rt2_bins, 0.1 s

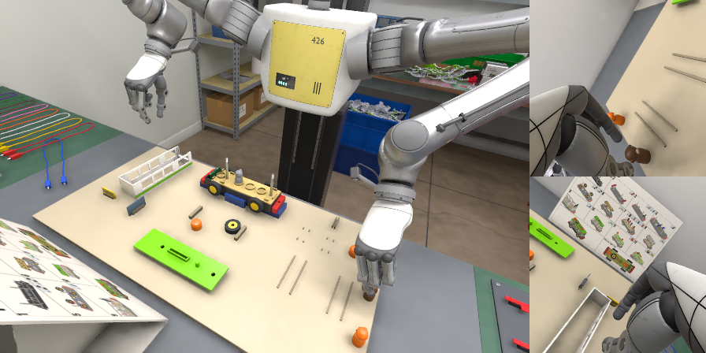R 471 -264 185, 0 0 -100, 100 0 0, 14, tips 15 30 134, 16 72 135, 7 47 80, -11 43 71. L 574 356 65, 11 33 -94, -98 19 -5, 16, tips 15 -28 134, 16 -74 135, 7 -47 80, -11 -44 72. Base. Camera 943 293 505, -73 -35 -59, -47 88 6

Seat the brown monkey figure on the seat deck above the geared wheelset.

0 128 128 128 128 128 128 221 128 128 128 128 128 128 128 128 128 128 128 128 128 128 123 128 128 128 216 128 128 128 128 128 128 128 128 128 128 128 128 128 128 128
